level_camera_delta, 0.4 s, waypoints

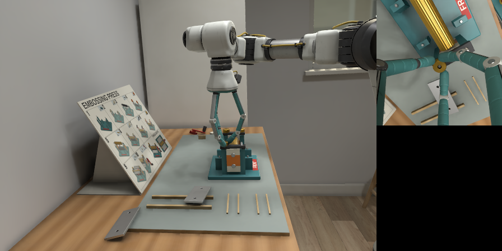R 87 260 887, 0 100 0, 35 0 -94, 18, tips 0 -14 198, 13 -3 197, -9 15 199. Base. Camera 379, -1 23 97, 100 6 0

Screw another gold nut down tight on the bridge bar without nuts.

R498499499500500500512t500492501i508510501m491500501 B500500500
